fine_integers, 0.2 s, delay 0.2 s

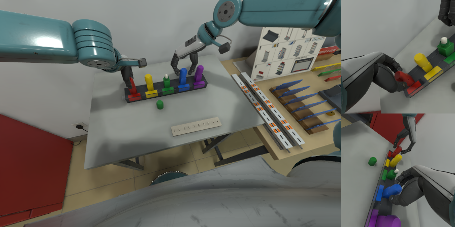R 554 -167 92, -1 -2 -100, 37 93 -2, 33, tips 15 23 124, 24 70 125, 6 71 125. L 553 59 93, -1 1 -100, -100 1 1, 34, tips 15 -22 125, 24 -71 126, 7 -71 125. Base. Camera 186 -16 422, 48 -12 -87, -25 -97 0
55382,-16746,9232,-5824,-30784,278,3287,1481,2272,12420,2415,7042,12541,587,7075,12532,55255,5937,9316,-22096,22320,155,3379,1468,-2219,12450,2375,-7090,12564,675,-7105,12541,0,0,0

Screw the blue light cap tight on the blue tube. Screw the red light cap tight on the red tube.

55503,-16643,9200,7860,-30411,194,3286,1500,2280,12422,2413,7048,12539,583,7042,12526,55287,5839,9365,-29255,11584,127,3438,1485,-2170,12452,2371,-7082,12565,673,-7111,12537,-5,3,0
